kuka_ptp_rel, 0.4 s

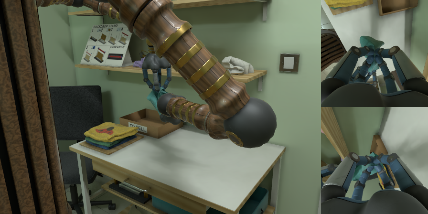R joints 74 47 -130 121 -25 -39 -68, 623 -42 249, 81 46 -37, -58 49 -66, 4, tips 0 -14 174, 9 -3 173, -1 10 173, -12 1 173. L joints 28 98 -112 110 77 -70 -64, 654 76 340, 19 9 -98, 84 50 21, 10, tips 0 15 178, 15 1 177, 0 -14 178, -15 1 178. Torso joints 521. Base. Camera -357 -725 617, 76 59 -28, 61 -79 -4

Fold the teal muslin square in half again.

R: PTP_REL {A1 -1.25, A2 3.12, A3 1.13, A4 1.81, A5 3.91, A6 -0.97, A7 -0.57}
R: GRIP(0.0)
L: PTP_REL {A1 3.67, A2 -0.93, A3 -0.90, A4 4.27, A5 -7.00, A6 4.55, A7 -0.43}
L: GRIP(27.7)
L: SET_thumb({thumb_x 0.0, thumb_y 4.6, thumb_z 1.7})
L: SET_index({index_x 3.9, index_y -1.2, index_z 2.1})
L: SET_middle({middle_x 0.1, middle_y -5.3, middle_z 1.1})
L: SET_ring({ring_x -3.8, ring_y 0.8, ring_z 1.0})
